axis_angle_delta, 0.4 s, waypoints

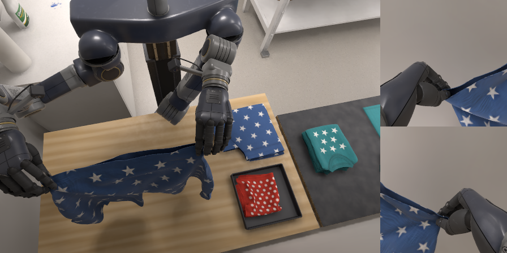R 502 -325 1351, 60 26 -76, 71 26 65, 0, tips 16 37 125, 22 51 126, 4 48 125, -13 47 122, -28 49 109. L 501 19 1369, 68 -23 -70, -66 24 -71, 0, tips 15 -42 124, 22 -51 126, 4 -47 125, -13 -47 122, -28 -49 110. Base. Camera 645 -47 1852, -39 10 -92, 22 97 1

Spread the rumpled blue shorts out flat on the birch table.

right position: 0.0 -0.2 1.1; rotation: -0.38 -0.71 -0.59 2.5; gripper: 0.0; thumb: 0.5 4.2 -2.4; index: -0.4 -2.7 -1.3; middle: 0.2 -1.1 -0.6; ring: 0.0 0.0 0.0; little: 0.0 0.0 0.0
left position: 0.0 0.1 -0.6; rotation: -0.37 0.81 -0.46 0.3; gripper: 0.1; thumb: 0.6 -4.0 -2.5; index: -0.3 2.5 -1.3; middle: 0.1 1.2 -0.7; ring: 0.0 -0.1 0.0; little: 0.1 -0.1 0.0
base: -0.1 0.0 0.0
